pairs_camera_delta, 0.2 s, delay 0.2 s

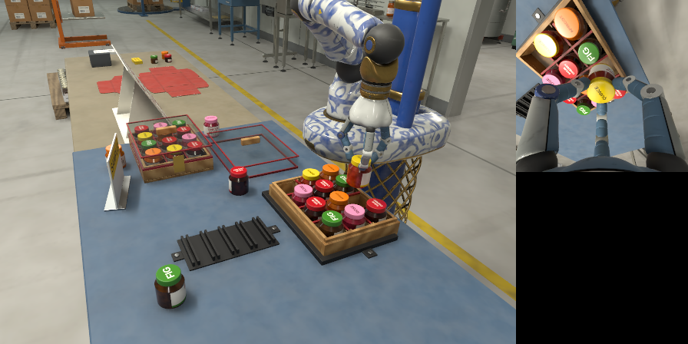R 234 -29 858, -3 86 50, 77 34 -55, 37, tips 0 -28 146, 23 12 146, -22 12 145. Base. Camera 545, 2 -87 -49

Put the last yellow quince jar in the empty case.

position x=+6 y=+31 z=+7 rotation rx=-0.2 ry=-4.3 rz=-2.5 grip=-15 thumb thumb_x=+0 thumb_y=+13 thumb_z=-5 index index_x=-16 index_y=-11 index_z=-8 middle middle_x=+16 middle_y=-10 middle_z=-8 | base forward=+0 left=+0 turn_left=+0.0
